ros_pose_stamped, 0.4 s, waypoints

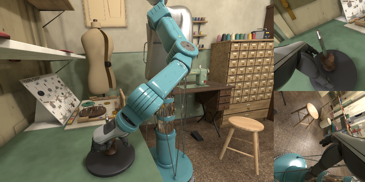R 2 -254 0, 3 28 -96, -100 -4 -4, 96, tips 15 -12 123, 21 106 124, 4 106 125. L 167 641 53, 14 -36 -92, -91 -42 2, 71, tips 16 12 123, 16 -104 124, 6 -43 74. Base. Camera -15 970 329, 23 -94 -24, -97 -23 -5
right_pose: {position: {x: 0.0016, y: -0.2538, z: 0.0003}, orientation: {x: -0.715, y: 0.685, z: 0.089, w: 0.112}}
right_gripper: {position: 0.0960}
right_thumb: {thumb_x: 0.0151, thumb_y: -0.0120, thumb_z: 0.1231}
right_index: {index_x: 0.0212, index_y: 0.1056, index_z: 0.1242}
right_middle: {middle_x: 0.0040, middle_y: 0.1063, middle_z: 0.1253}
left_pose: {position: {x: 0.1671, y: 0.6412, z: 0.0534}, orientation: {x: 0.827, y: -0.526, z: 0.160, w: 0.116}}
left_gripper: {position: 0.0705}
left_thumb: {thumb_x: 0.0155, thumb_y: 0.0119, thumb_z: 0.1231}
left_index: {index_x: 0.0156, index_y: -0.1040, index_z: 0.1243}
left_middle: {middle_x: 0.0058, middle_y: -0.0432, middle_z: 0.0741}
base: {forward: 0.0000, left: 0.0000, turn_left: 0.000}

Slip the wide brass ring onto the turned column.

right_pose: {position: {x: 0.0015, y: -0.2539, z: 0.0003}, orientation: {x: -0.715, y: 0.685, z: 0.089, w: 0.112}}
right_thumb: {thumb_x: 0.0150, thumb_y: -0.0120, thumb_z: 0.1231}
left_pose: {position: {x: 0.1690, y: 0.6358, z: 0.1307}, orientation: {x: 0.827, y: -0.526, z: 0.160, w: 0.116}}
left_thumb: {thumb_x: 0.0156, thumb_y: 0.0120, thumb_z: 0.1233}
left_index: {index_x: 0.0155, index_y: -0.1058, index_z: 0.1236}
left_middle: {middle_x: 0.0058, middle_y: -0.0432, middle_z: 0.0740}
base: {forward: 0.0001, left: -0.0001, turn_left: 0.000}
